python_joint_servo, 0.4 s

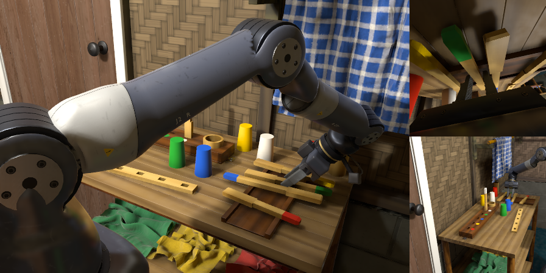R joints 28 79 37 31 88 48, 613 -168 25, -5 61 -79, -99 -10 -1, 27. Torso joints 503. Base. Camera -135 -358 466, 79 46 -40, 51 -86 2
arm.servo_j([0.494, 1.381, 0.644, 0.540, 1.528, 0.833])
arm.gripper.move(0.027)
torso.move(0.503)
base.move(0.000, 0.000, 0.000)

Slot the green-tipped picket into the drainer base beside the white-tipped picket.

arm.servo_j([0.496, 1.372, 0.664, 0.545, 1.509, 0.829])
arm.gripper.move(0.008)
